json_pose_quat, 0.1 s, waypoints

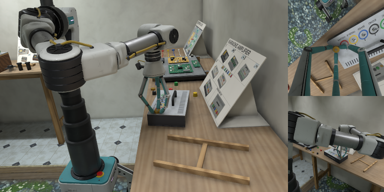R 458 -194 71, 1 0 -100, 91 41 1, 26, tips 0 -20 199, 17 10 200, -17 10 200. Base. Camera 549 -999 471, -16 91 -38, 99 13 -9
{"arm": {"position": [0.458, -0.194, 0.071], "rotation": [0.002, 0.545, 0.839, 0.003], "gripper": 0.026, "thumb": [0.000, -0.020, 0.199], "index": [0.017, 0.010, 0.200], "middle": [-0.017, 0.010, 0.200]}, "base": [0.000, 0.000, 0.000]}

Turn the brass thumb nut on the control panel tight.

{"arm": {"position": [0.458, -0.194, 0.067], "rotation": [0.004, 0.548, 0.836, 0.002], "gripper": 0.006, "thumb": [0.000, -0.013, 0.198], "index": [0.008, 0.005, 0.197], "middle": [-0.008, 0.005, 0.197]}}
